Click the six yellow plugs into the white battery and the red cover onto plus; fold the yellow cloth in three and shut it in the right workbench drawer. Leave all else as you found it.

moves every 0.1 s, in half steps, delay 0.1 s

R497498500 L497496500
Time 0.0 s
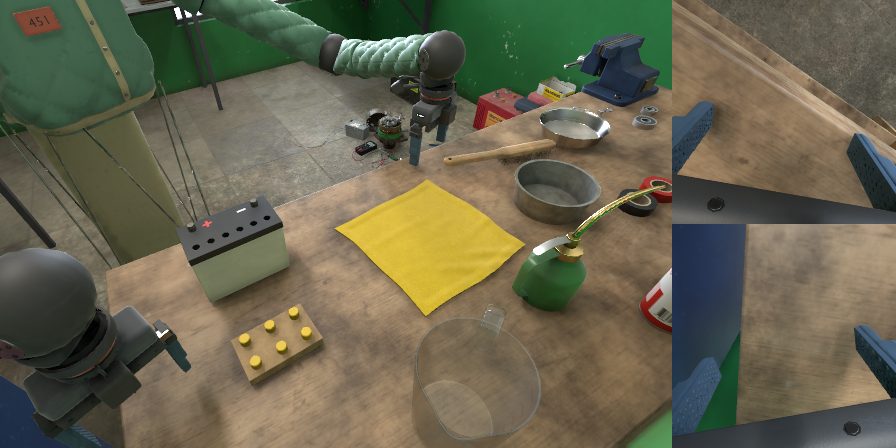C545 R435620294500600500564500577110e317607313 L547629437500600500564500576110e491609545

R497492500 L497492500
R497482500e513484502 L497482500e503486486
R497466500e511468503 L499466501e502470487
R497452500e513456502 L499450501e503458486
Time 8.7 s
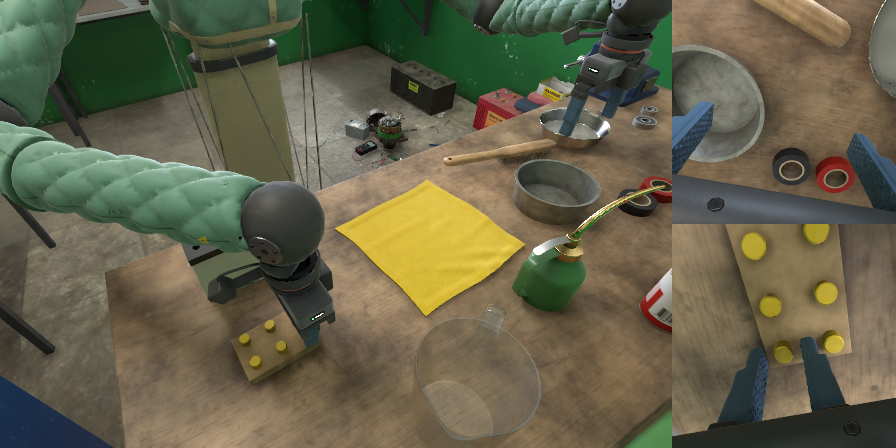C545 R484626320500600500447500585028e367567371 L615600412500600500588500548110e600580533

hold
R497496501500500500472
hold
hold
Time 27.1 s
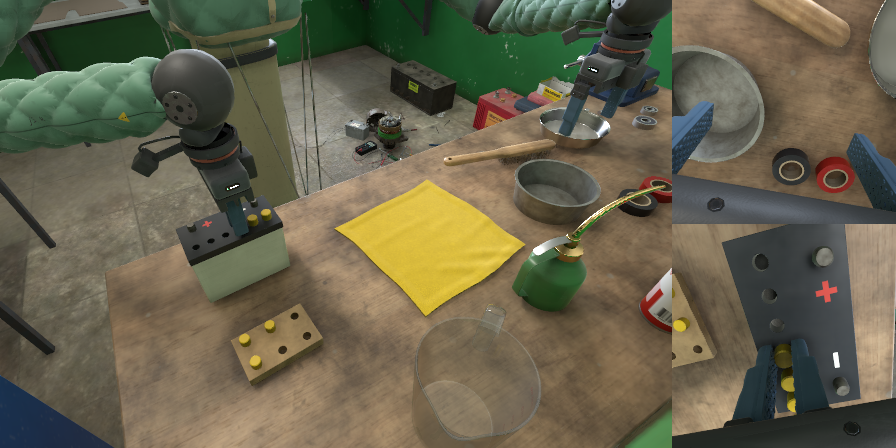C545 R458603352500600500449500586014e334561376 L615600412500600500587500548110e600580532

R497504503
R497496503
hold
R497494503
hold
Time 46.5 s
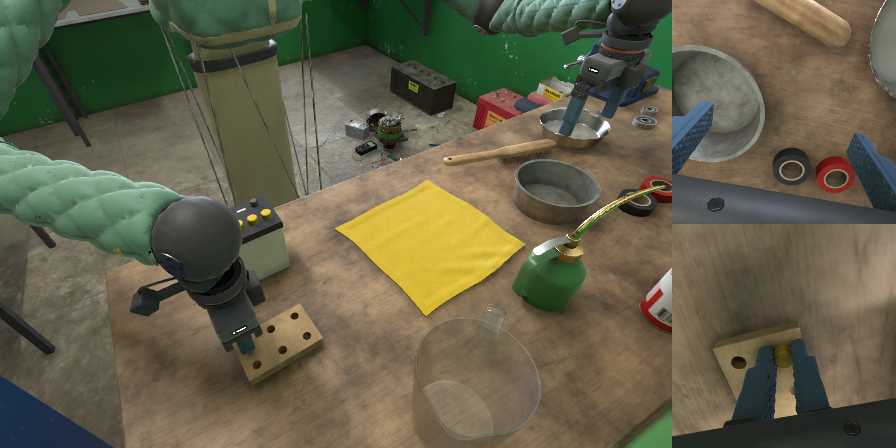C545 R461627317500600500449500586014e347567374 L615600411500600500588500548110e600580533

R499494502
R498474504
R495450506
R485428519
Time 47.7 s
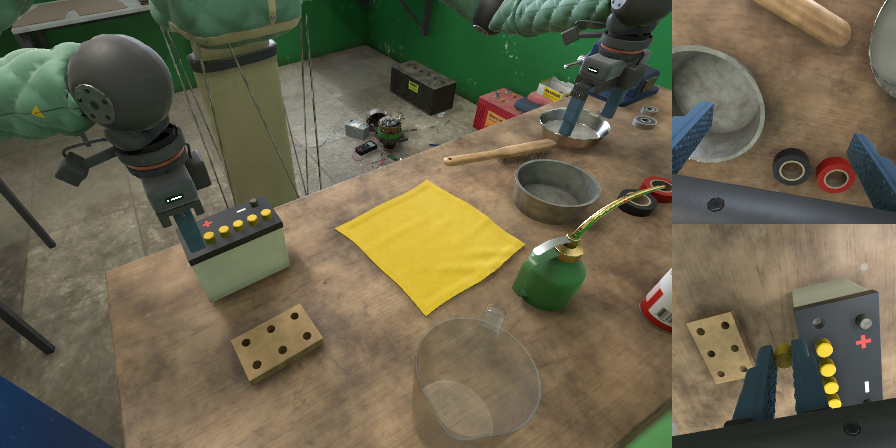C545 R447594338500600499449501586014e328554376 L614600411500600500588500548110e600580533

R479532526
R494528508
hold
hold
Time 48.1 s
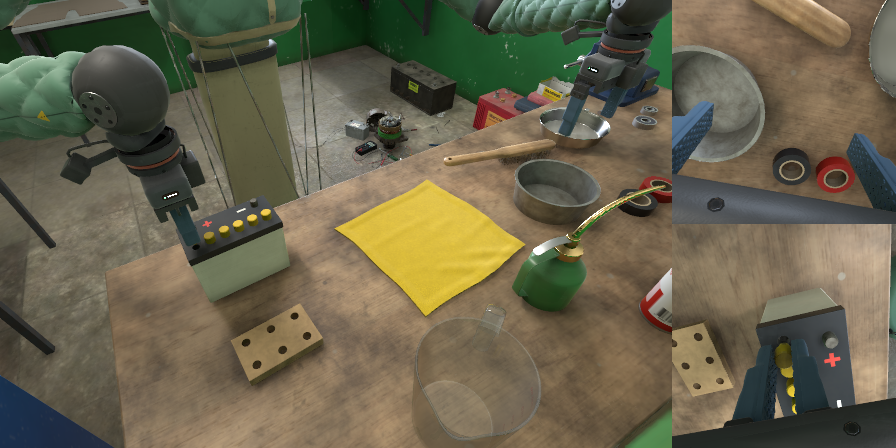C545 R443599344500600500449500586014e322555379 L614600411500600500587500548110e600580532

hold
R495498502
R494502499
R496506498
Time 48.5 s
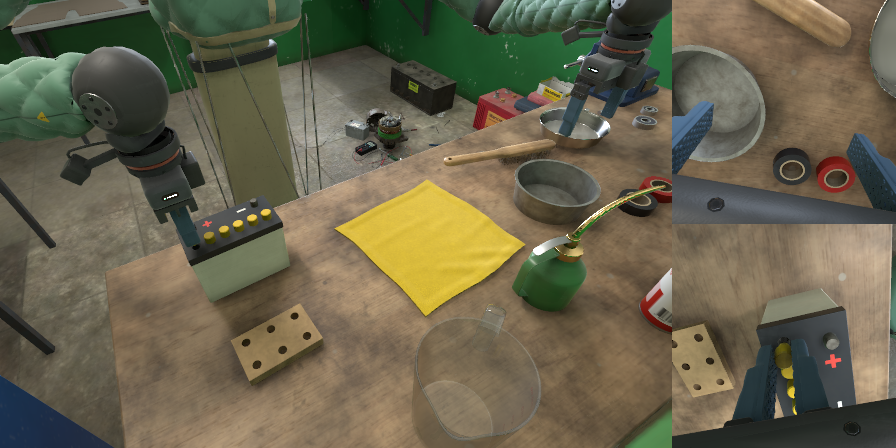C545 R443599343500600500449500586014e322555379 L614599411500600500588500548110e600580532

R500510500
R500510500
R499508502
R497510501
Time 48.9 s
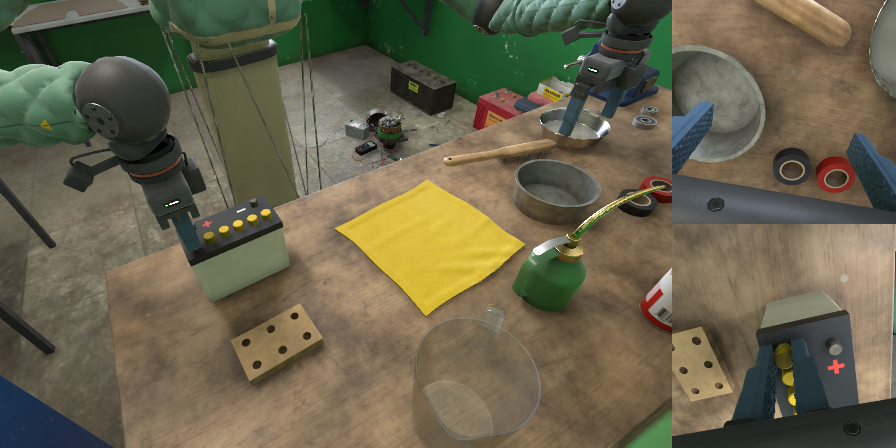C545 R443601343500600500449500586014e322556380 L614600411500600500588500548110e600580532

R497514501
R497516501
R498518499
R498518499
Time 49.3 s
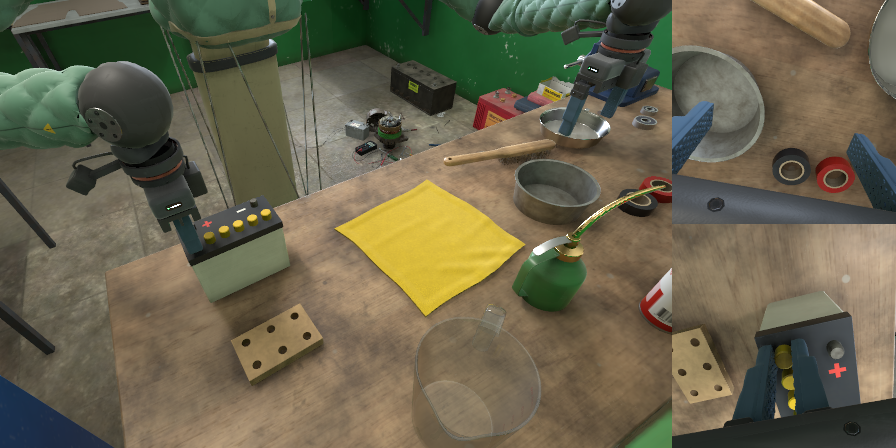C545 R443603343500600500449500586014e322557380 L615599412500600500587500548110e600580532

hold
R497504501
R497496501
R497494501
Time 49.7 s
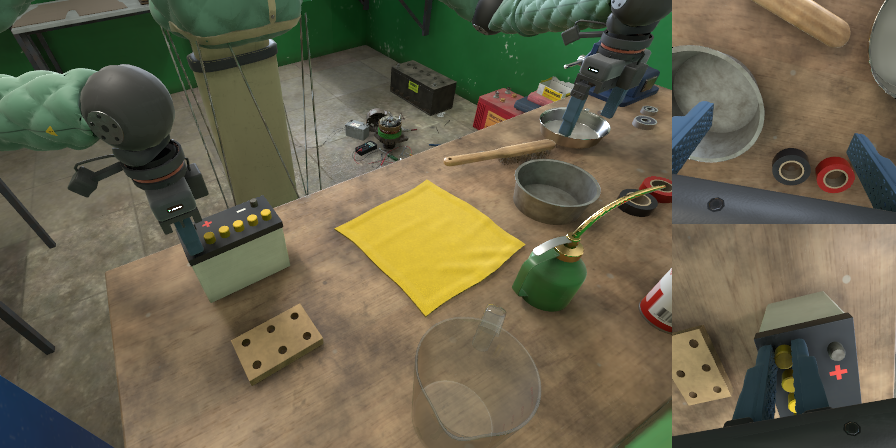C545 R443603343500600500449500586014e322557380 L615600412500600500587500548110e600580532

hold
hold
hold
R498496504500500500500
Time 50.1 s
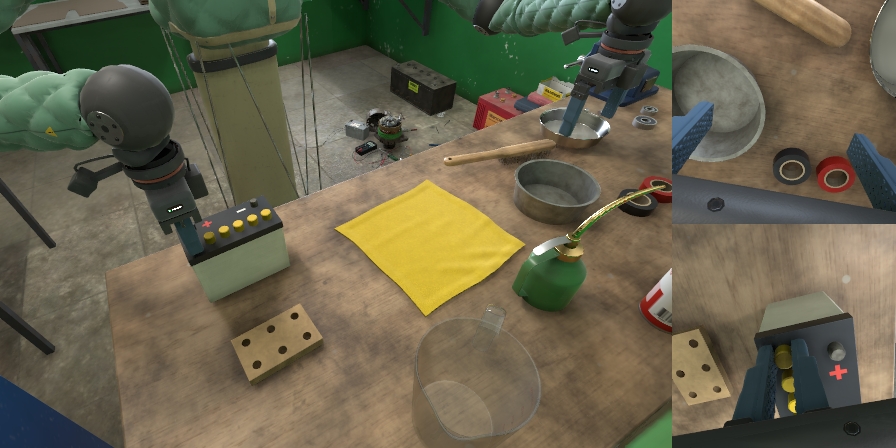C545 R443603343500600500449500586014e322557380 L614600411500600500588500548110e600580532

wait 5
R499496502500500500500
hold
R499496502500500500514
R498496504500500500510
hold
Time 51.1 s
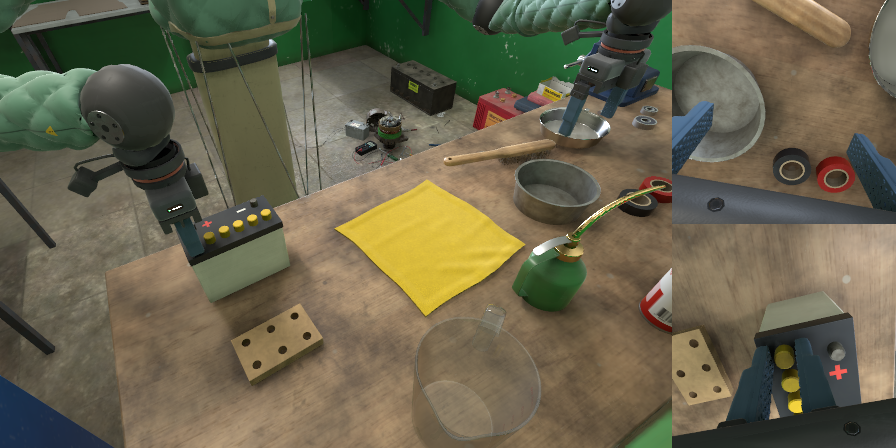C545 R443603343500600500449500586028e322557380 L614599411500600500588500548110e600580533

R499498502
hold
R500484500
R498462499500500500510
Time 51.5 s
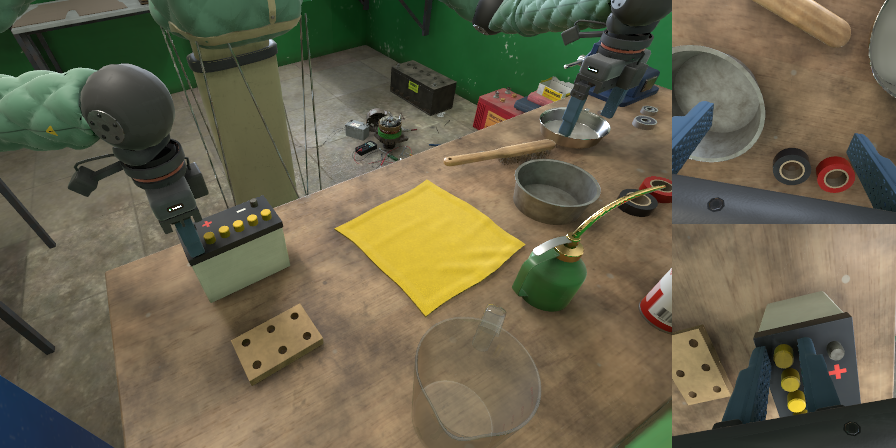C545 R443603343500600500449500586024e322557380 L614600411500600500588500548110e600580532

R503440488
R513428471
R526436448
R538454427
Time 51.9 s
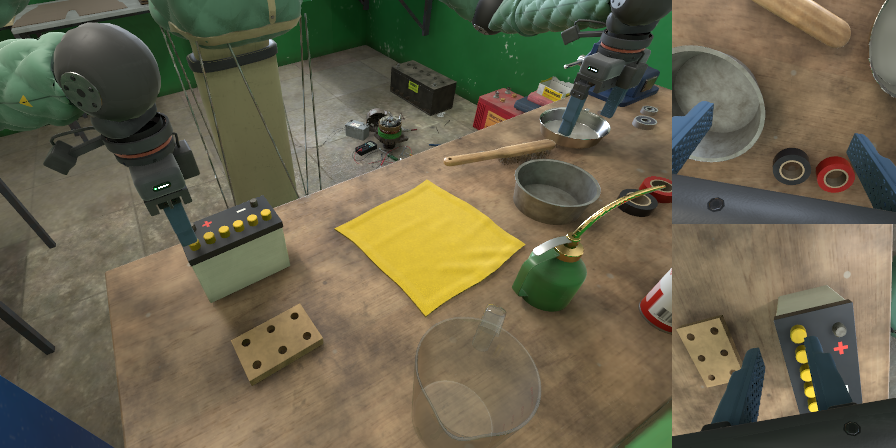C545 R445591339500600500449500586034e324554377 L614599412500600500587500548110e600580532

R545474413
R548484410498500499500
R545498411
R541514415
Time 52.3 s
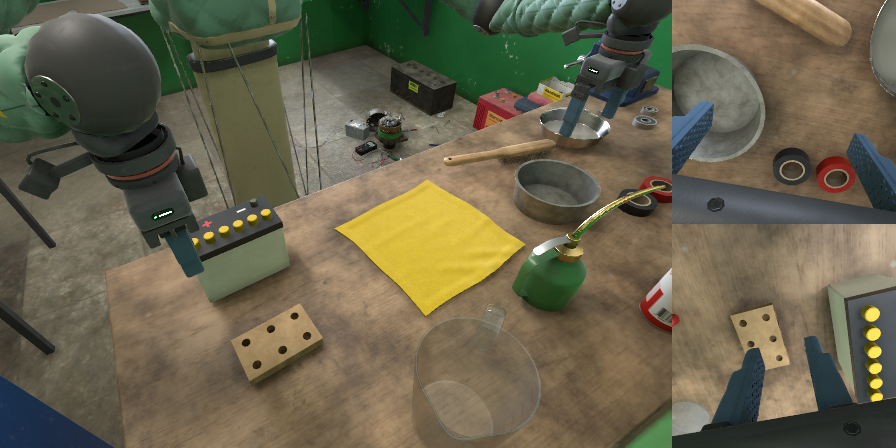C545 R453586322500600501449500586034e338552371 L615600411500600500588500548110e600580532

R539532419
R537548424e582510485
R535558428e581510487
R535564428e586512489
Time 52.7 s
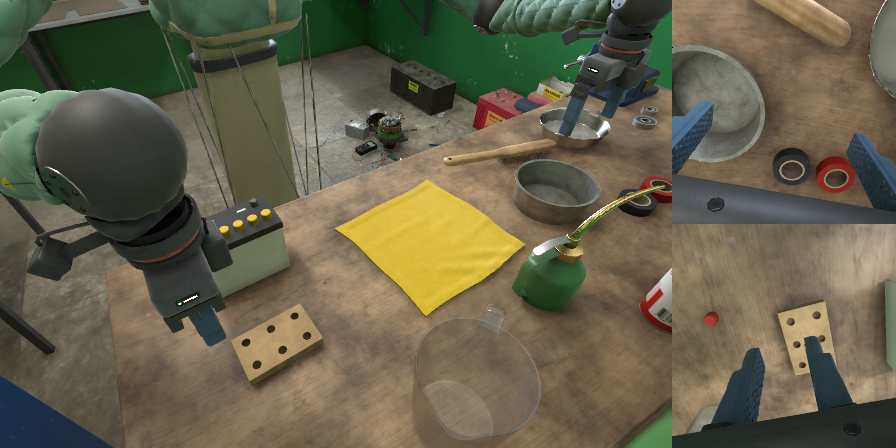C545 R463594302500600501449499586034e352553367 L614600411500600500588500548110e600580533

R533568432
R533568434
R533568434
R530566439
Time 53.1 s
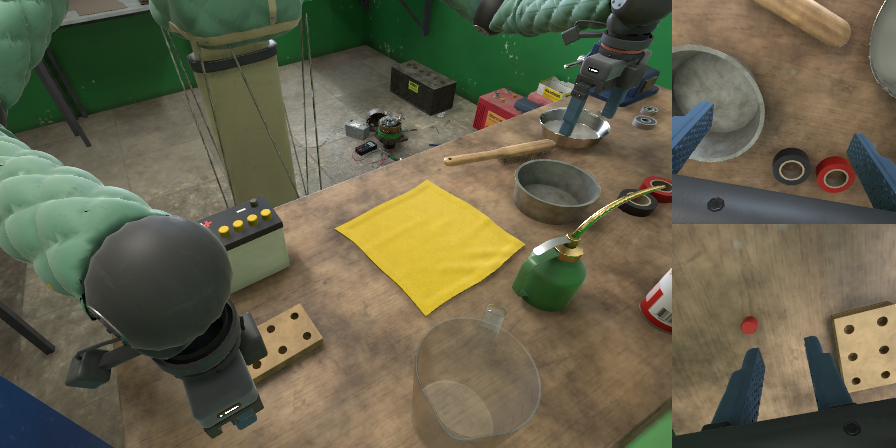C545 R471609287500600501449499586034e368555366 L615600411500600500588500548110e600580533

R522562453
R511554476
R502536492
R496516500
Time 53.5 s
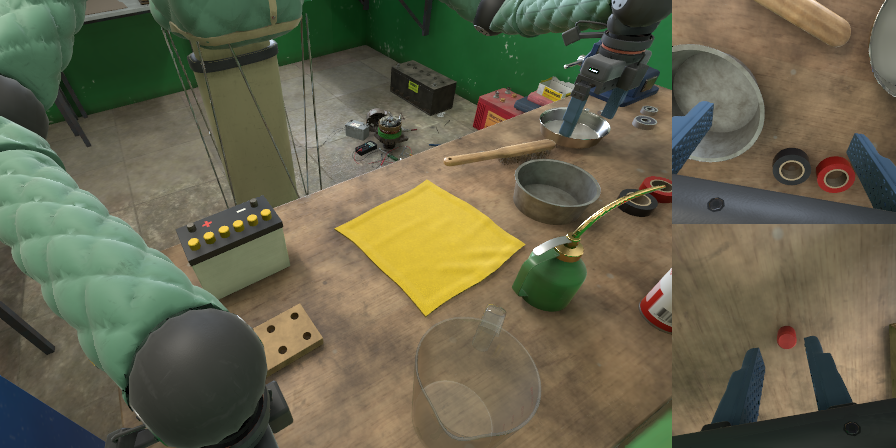C545 R475621278500600501449500586034e381558366 L615600411500600500588500548110e600580533

hold
hold
hold
R499498502
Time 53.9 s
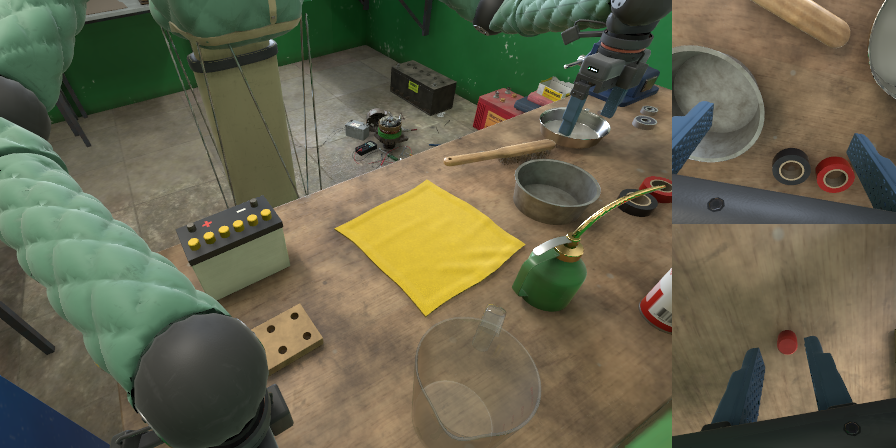C545 R475622278500600500449500586034e381558366 L615599412500600500588500548110e600580533

R499500502
R502508505
R502516510
R501522507
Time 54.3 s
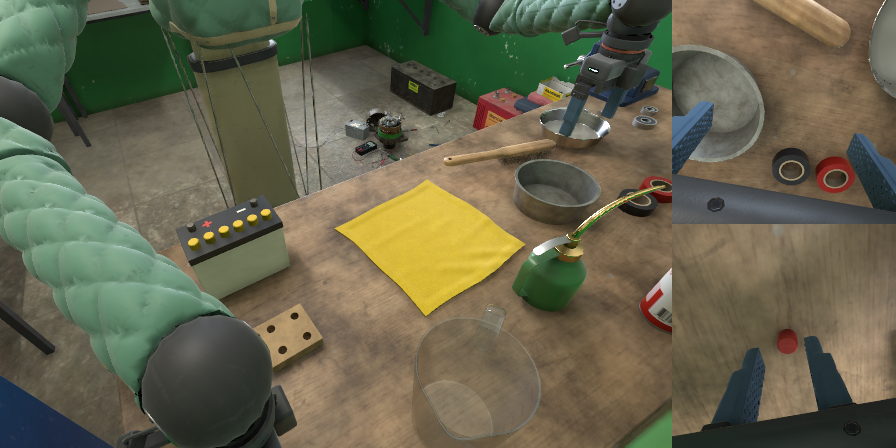C545 R476624279500600500449500586034e382559366 L615600412500600500588500548110e600580533

R498524504
R497526503
R497522501500500500466
R499510502
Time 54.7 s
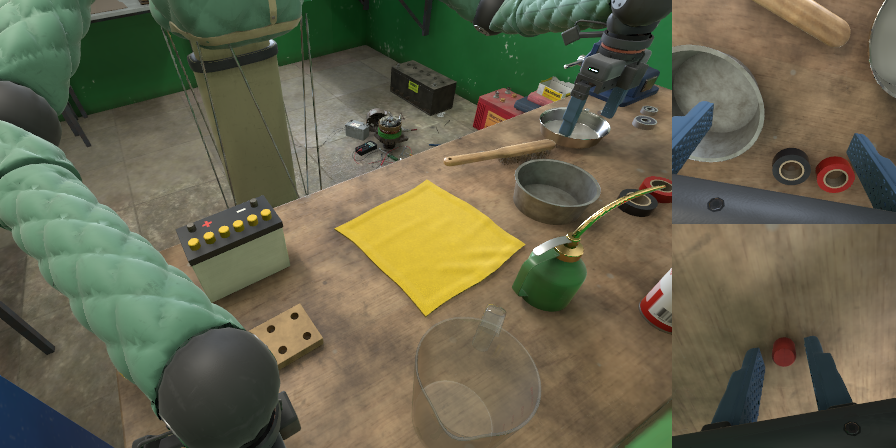C545 R475630279500600500449500586034e383561367 L615600412500600500588500548110e600580533

R499500502
hold
hold
hold
R497492503
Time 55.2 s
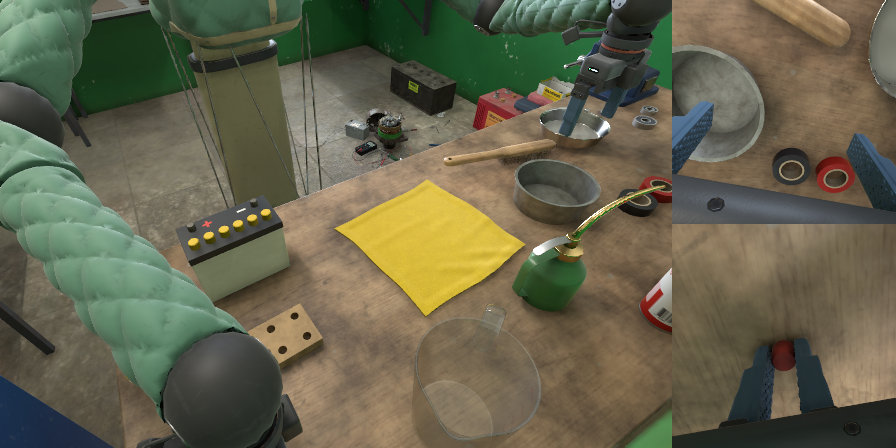C545 R476631279500600500449500586018e383562368 L615600412500600500588500548110e600580533

R496470505
R491446516e499480493
R473432549e452486495
R452432586e416498501
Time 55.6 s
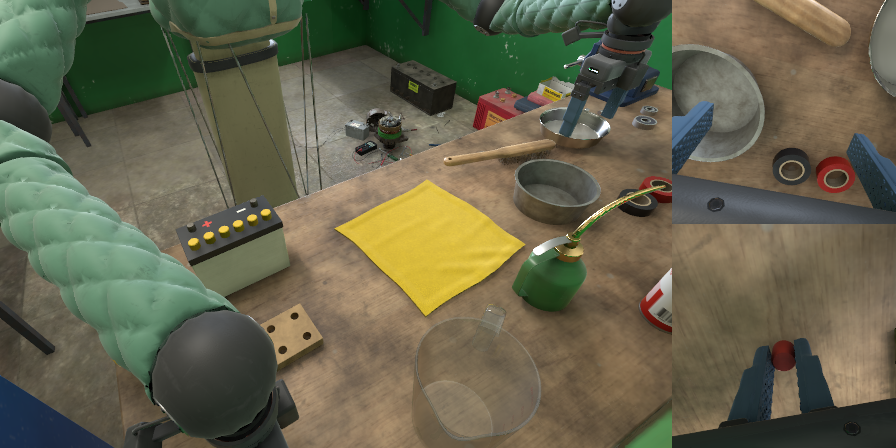C545 R475623282500600499449501586018e380560367 L615600411500600500588500548110e600580533

R441434605
R440432611
R442438612
R445438611
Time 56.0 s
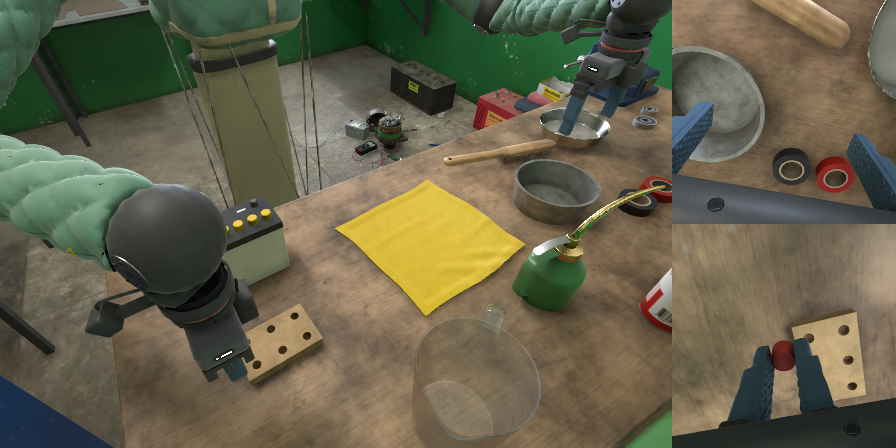C545 R464609304500600498449502586018e356559369 L614599412500600500587500548110e600580533

R441436614
R442438612e426482517
R439446617
R439458619
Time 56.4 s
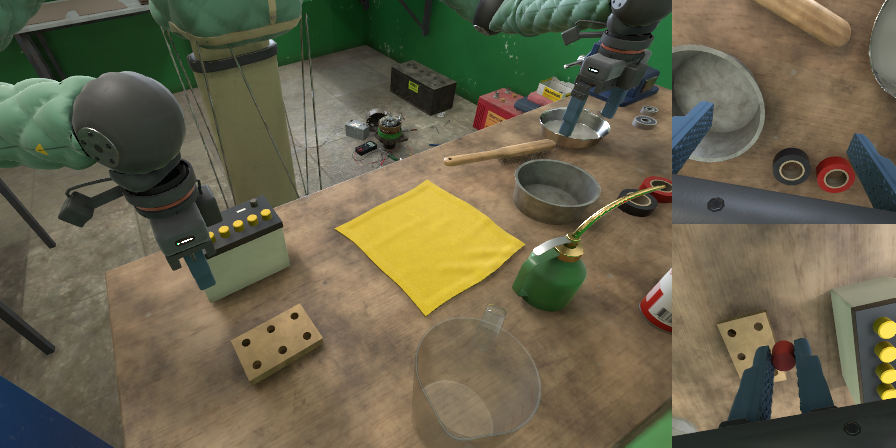C545 R452596328500600499449501586018e336556373 L615600411500600500587500548110e600580533

R440476616
R446496603
R465520567
R484534535
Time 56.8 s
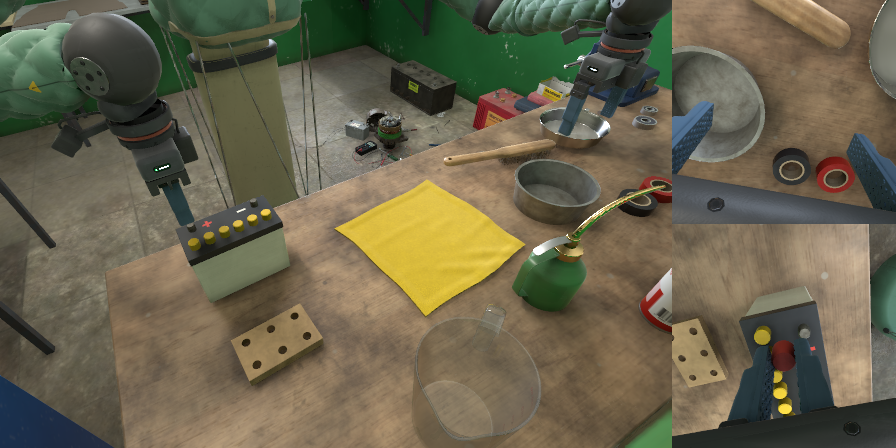C545 R440593350500600499449501586018e319554380 L614599412500600500587500548110e600580533

R494526513
hold
R499498502
hold
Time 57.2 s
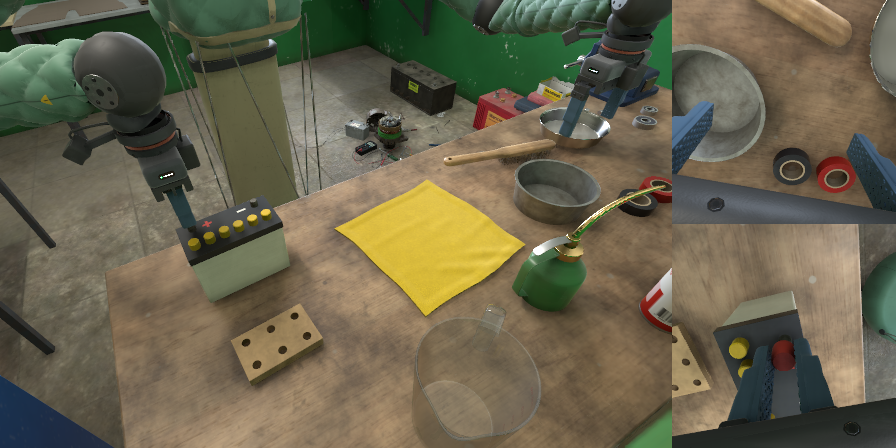C545 R439598352500600500449500586018e316555382 L615600411500600500588500548110e600580532

R498498504
R501504503
R501510503
R501512503
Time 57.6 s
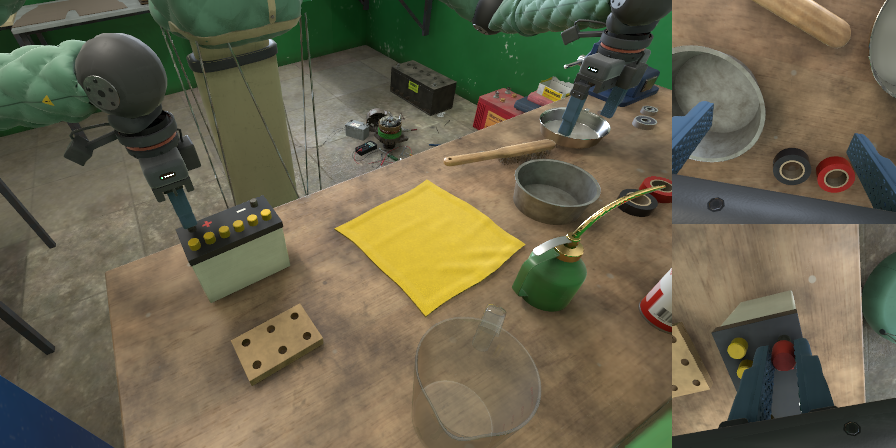C545 R439599353500600500449500586018e316555382 L614599412500600500588500548110e600580532

R499510502
R499510502
R498508504
R499510502
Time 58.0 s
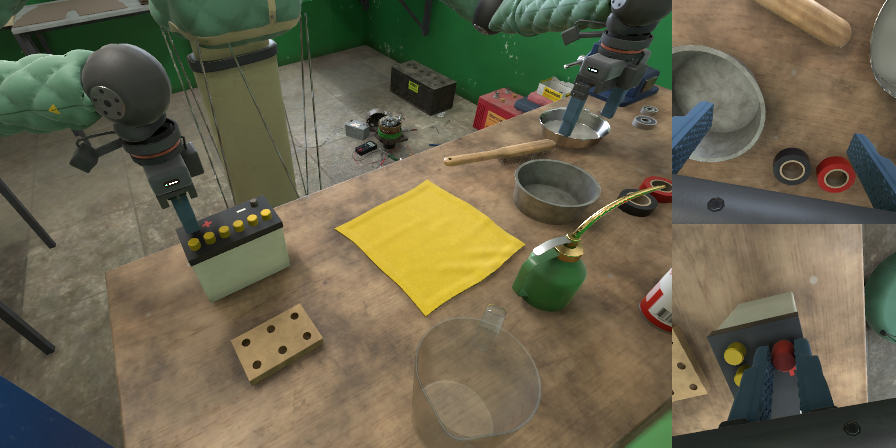C545 R439601353500600500449500586018e317556383 L614599411500600500588500548110e600580532

R499510502
R499508502
R499506502
R501508503
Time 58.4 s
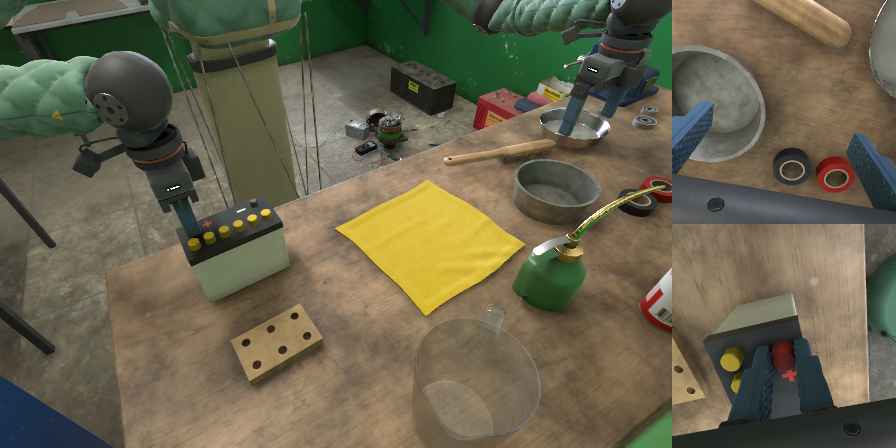C545 R439603353500600500449500586018e316557383 L614599411500600500588500548110e600580532

hold
R501502503
R501498503
R501496503
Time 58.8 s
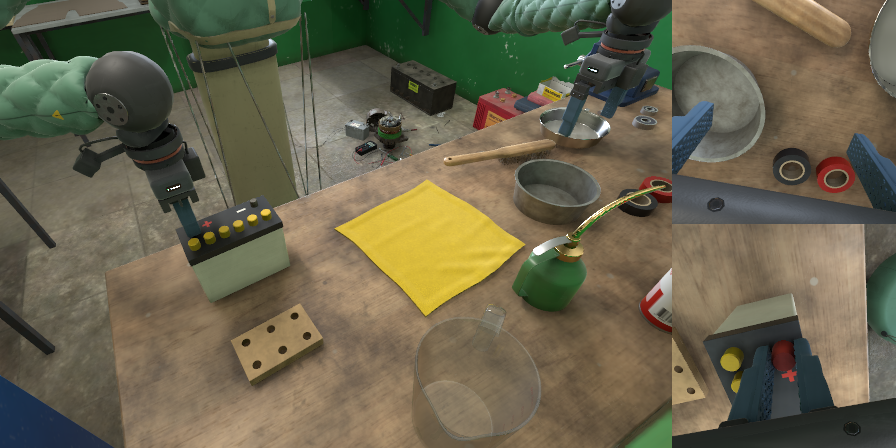C545 R439603353500600500449500586018e317557383 L614600411500600500587500548110e600580532

hold
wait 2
R501496503500500500514
R501496503500500500512
hold
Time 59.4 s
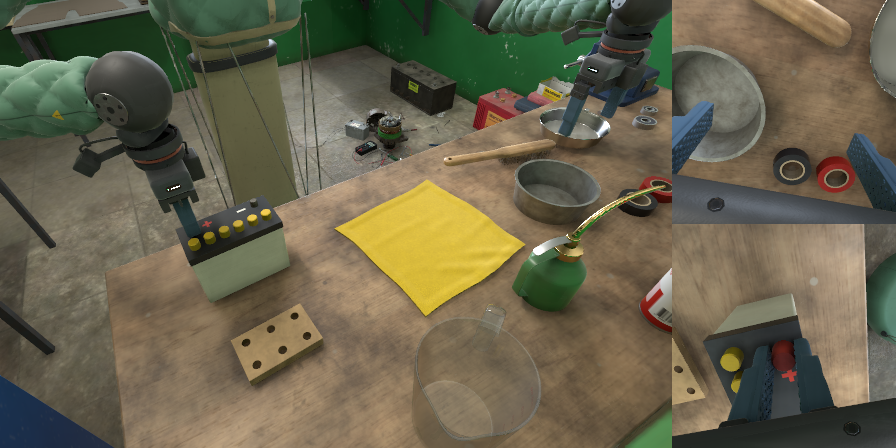C545 R439603353500600500449500586018e317557383 L614599411500600500588500548110e600580532

hold
R499492502
R499472502
R501456512499506497540
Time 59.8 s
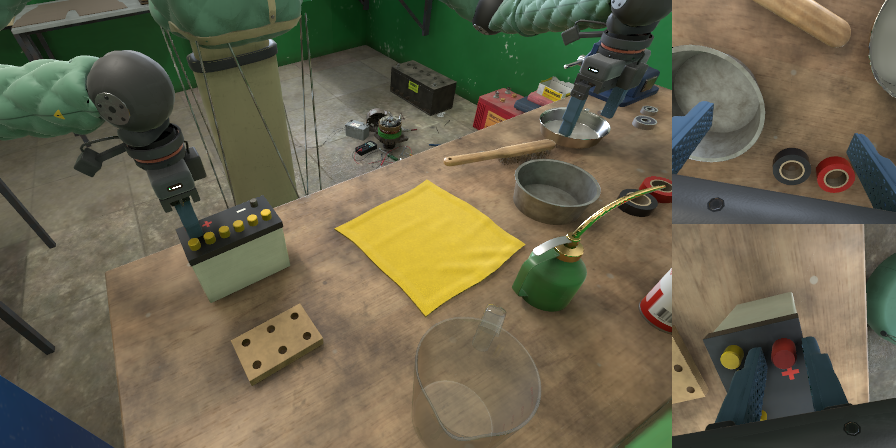C545 R440603353500600500449500586030e317557383 L614600411500600500587500548110e600580532

R512456550499528493540
R525466589497552488540
R536482613497566483540e510530507
R538496619498572481539
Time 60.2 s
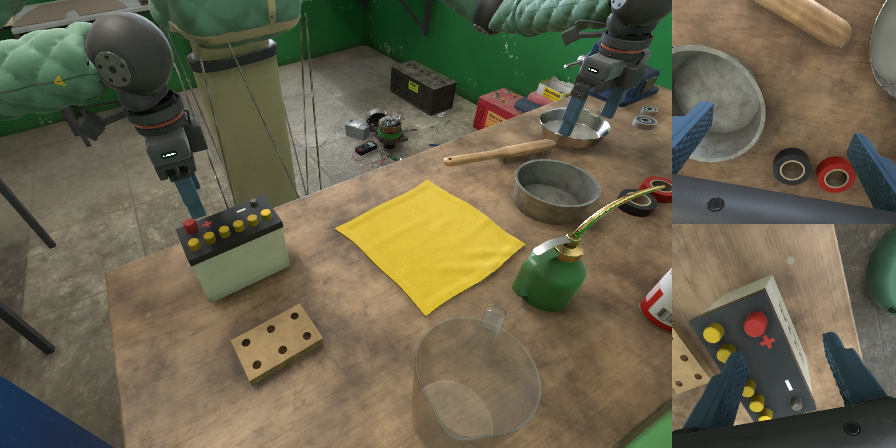C545 R443595362505600498468503595071e316557383 L614600411500600500588500548110e600580533

R537510620499574482500
R538524619499574482500
R536542613499570484500
R532556607497566483500
